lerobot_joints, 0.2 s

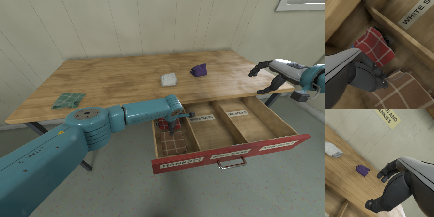R joints 39 62 -1 119 54 -60 21, 596 -360 982, 49 8 -87, 85 15 50, 59, tips 15 10 124, 21 84 125, 4 84 125. L joints 86 -4 -93 56 61 -74 75, 569 -49 688, -38 -6 -92, -91 -15 38, 0, tips 13 -37 125, 21 -50 125, 9 -53 126. Torso joints 173. Base. Head 0 45. Camera 211 0 1227, 71 0 -71, 0 -100 0
{"right_j1.pos": 39.3, "right_j2.pos": 61.5, "right_j3.pos": -1.3, "right_j4.pos": 118.9, "right_j5.pos": 53.7, "right_j6.pos": -60.3, "right_j7.pos": 20.6, "right_grip.pos": 62, "right_thumb_x.pos": 14.8, "right_thumb_y.pos": 9.6, "right_thumb_z.pos": 124.3, "right_index_x.pos": 21.3, "right_index_y.pos": 84.3, "right_index_z.pos": 125.4, "right_middle_x.pos": 3.9, "right_middle_y.pos": 83.9, "right_middle_z.pos": 125.0, "left_j1.pos": 86.2, "left_j2.pos": -4.2, "left_j3.pos": -93.3, "left_j4.pos": 56.1, "left_j5.pos": 61.1, "left_j6.pos": -74.0, "left_j7.pos": 75.2, "left_grip.pos": 0, "left_thumb_x.pos": 13.1, "left_thumb_y.pos": -37.2, "left_thumb_z.pos": 125.2, "left_index_x.pos": 21.4, "left_index_y.pos": -49.7, "left_index_z.pos": 125.5, "left_middle_x.pos": 9.0, "left_middle_y.pos": -52.5, "left_middle_z.pos": 125.8, "t1.pos": 173.0, "forward.pos": 0.0, "left.pos": 0.0, "turn_left.pos": 0.0, "pan.pos": -0.1, "tilt.pos": 44.9}

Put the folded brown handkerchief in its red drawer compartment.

{"right_j1.pos": 39.3, "right_j2.pos": 61.5, "right_j3.pos": -1.3, "right_j4.pos": 118.8, "right_j5.pos": 53.7, "right_j6.pos": -60.3, "right_j7.pos": 20.6, "right_grip.pos": 62, "right_thumb_x.pos": 14.9, "right_thumb_y.pos": 9.4, "right_thumb_z.pos": 124.3, "right_index_x.pos": 21.3, "right_index_y.pos": 84.5, "right_index_z.pos": 125.4, "right_middle_x.pos": 4.0, "right_middle_y.pos": 84.9, "right_middle_z.pos": 125.0, "left_j1.pos": 86.2, "left_j2.pos": -3.9, "left_j3.pos": -93.4, "left_j4.pos": 56.6, "left_j5.pos": 60.8, "left_j6.pos": -73.9, "left_j7.pos": 75.6, "left_grip.pos": 0, "left_thumb_x.pos": 20.7, "left_thumb_y.pos": -78.6, "left_thumb_z.pos": 103.3, "left_index_x.pos": 17.4, "left_index_y.pos": -22.7, "left_index_z.pos": 110.3, "left_middle_x.pos": 5.1, "left_middle_y.pos": -38.2, "left_middle_z.pos": 118.6, "t1.pos": 173.0, "forward.pos": 0.0, "left.pos": 0.0, "turn_left.pos": 0.0, "pan.pos": -0.1, "tilt.pos": 44.9}
